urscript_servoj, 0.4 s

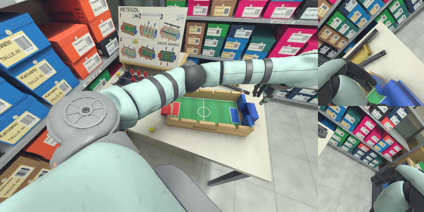R joints 127 80 -103 116 -115 75 -136, 502 -217 327, 0 0 -100, 100 0 0, 81, tips 13 -10 103, 18 89 104, 3 90 105. L joints 80 19 -52 67 85 -128 133, 597 39 144, -14 -8 -99, -80 -58 16, 34, tips 13 -16 105, 18 -62 105, 3 -62 105. Torso joints 254. Base. Head 48 49. Camera 104 56 552, 35 49 -80, 74 -67 -9
servoj([2.2216, 1.3890, -1.8029, 2.0183, -2.0136, 1.3089, -2.3806]) # right
rq_move(0) # right
set_thumb([0.013, -0.010, 0.103]) # right
set_index([0.018, 0.089, 0.104]) # right
set_middle([0.003, 0.090, 0.105]) # right
servoj([1.3994, 0.3279, -0.9135, 1.1670, 1.4887, -2.2378, 2.3229]) # left
rq_move(149) # left
set_thumb([0.013, -0.016, 0.105]) # left
set_index([0.018, -0.062, 0.105]) # left
set_middle([0.003, -0.062, 0.105]) # left
set_torso([0.254])
set_base([0.000, 0.000, 0.0000])
set_head([0.8333, 0.8494])

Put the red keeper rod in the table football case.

servoj([1.2658, 0.5698, -0.8976, 1.5267, 1.5881, -2.3319, 2.4140]) # left
rq_move(148) # left
set_middle([0.004, -0.062, 0.105]) # left
set_base([0.000, 0.000, 0.0002])
